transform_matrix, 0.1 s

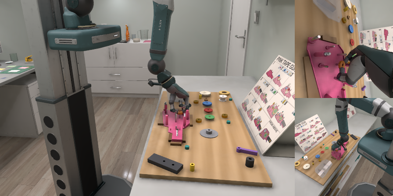R 473 85 43, 20 -38 -90, 67 73 -16, 10, tips 17 29 107, 18 63 107, 6 45 65. Base. Camera 771 -843 493, -41 84 -36, 90 43 -3
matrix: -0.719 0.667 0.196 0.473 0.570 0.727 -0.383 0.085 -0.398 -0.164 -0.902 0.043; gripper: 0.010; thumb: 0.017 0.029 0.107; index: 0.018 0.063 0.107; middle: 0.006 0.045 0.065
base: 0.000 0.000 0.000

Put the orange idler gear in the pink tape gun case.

matrix: -0.721 0.666 0.193 0.473 0.568 0.727 -0.385 0.084 -0.397 -0.168 -0.902 0.034; gripper: 0.000; thumb: 0.017 0.033 0.105; index: 0.019 0.060 0.106; middle: 0.006 0.045 0.064
